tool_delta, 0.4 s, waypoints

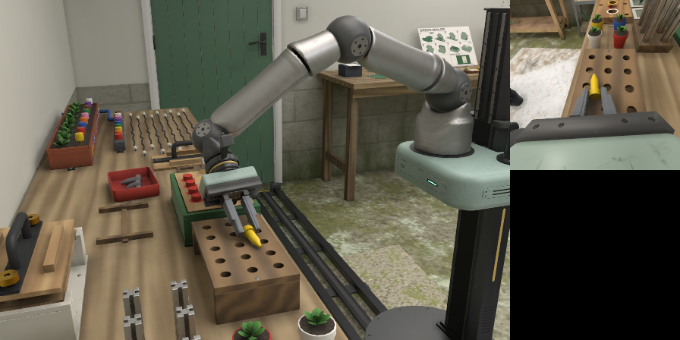R -25 400 819, 34 59 -73, -91 0 -42, 22. Camera 486, -1 33 94, 100 3 0

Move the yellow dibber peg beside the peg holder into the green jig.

R516500483500498500496
